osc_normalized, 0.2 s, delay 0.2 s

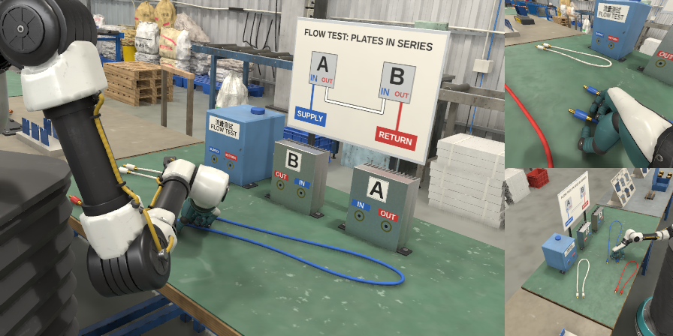R 442 -238 820, 7 50 -86, 99 -15 0, 18, tips 17 23 106, 17 68 107, 6 44 75, -10 40 66, -21 39 60. Base. Camera -581 -549 1347, 94 14 -33, 17 -98 7

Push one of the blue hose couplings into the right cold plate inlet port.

[0.000, 0.000, 0.000, 0.000, 0.000, 0.000, 0.77, 0.000, 0.010, -0.001, 0.001, -0.007, -0.005, 0.000, 0.000, 0.006, 0.000, 0.000, -0.001, -0.001, -0.001, -0.006, 0.000, 0.000, 0.000]
